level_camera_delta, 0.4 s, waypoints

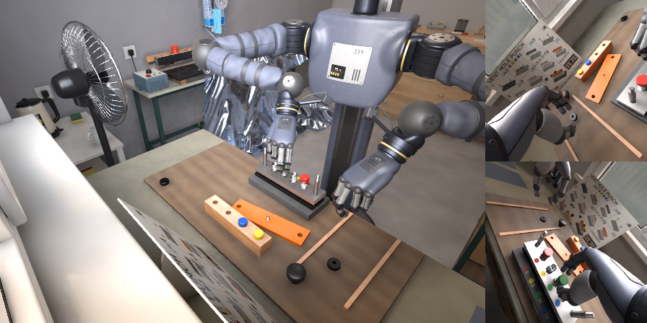R 117 484 687, -1 100 -3, -27 -3 -96, 28, tips 15 25 124, 24 67 125, 6 69 126, -10 41 61, -22 40 55. L 233 450 475, 0 100 0, 91 0 41, 28, tips 15 -25 124, 24 -69 125, 6 -69 125, -10 -40 66, -21 -39 60. Base. Camera 596, -1 57 82, 100 1 0

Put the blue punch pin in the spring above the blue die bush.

R486478479500510500503t500499500i500502500m500501499r500499504l500500503 L500500500500500500499t500500500i500501500m500500500r500500500l500500500 B500500500
